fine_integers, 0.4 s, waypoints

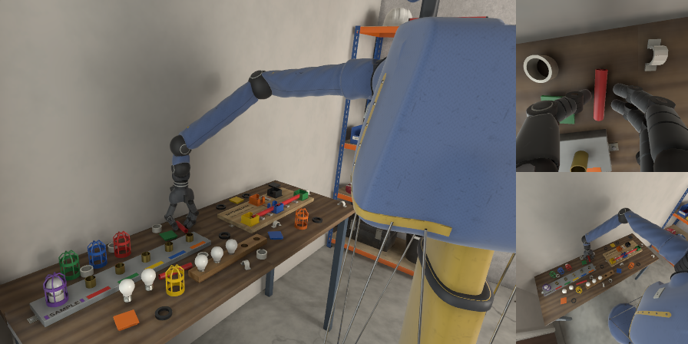R 849 -294 22, 1 0 -100, -62 -79 0, 35, tips 0 -30 176, 15 28 178, -15 28 178. Base. Camera 239 964 744, 21 -92 -32, -97 -23 5
84915,-29398,2191,-29707,10220,-103,3538,0,-2977,17636,1517,2833,17779,-1517,2790,17772,0,0,0

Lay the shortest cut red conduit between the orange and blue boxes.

84980,-29319,2064,-29684,10213,-127,1985,0,-2018,17630,1517,1893,17778,-1517,1852,17770,-2,2,0
